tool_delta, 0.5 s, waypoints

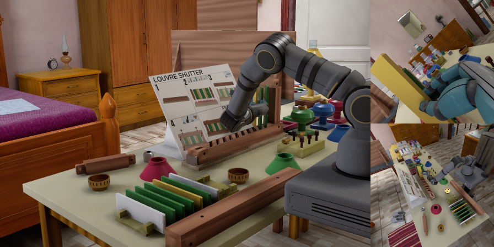R 246 322 1490, 0 0 100, 100 3 0, 3, tips 12 31 104, 20 47 105, 5 46 105. Base. Camera 479, -1 25 97, 100 3 0

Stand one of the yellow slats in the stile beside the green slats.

R483499500497499499497t500508497i499497499m500495498 B500500500
